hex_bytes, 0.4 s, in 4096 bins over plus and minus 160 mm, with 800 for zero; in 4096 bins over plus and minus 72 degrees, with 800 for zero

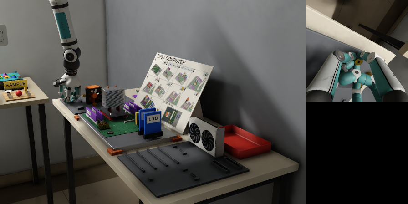R -428 526 1768, -17 97 20, -6 -21 98, 21, tips 0 -17 147, 14 -6 149, -13 -17 93, -12 13 150, -15 -5 146. Base. Camera 555, 0 29 96, 100 0 0

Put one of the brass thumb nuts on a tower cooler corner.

84186B4CD800800800F63800800800800800800800800800800800800800800800800800800
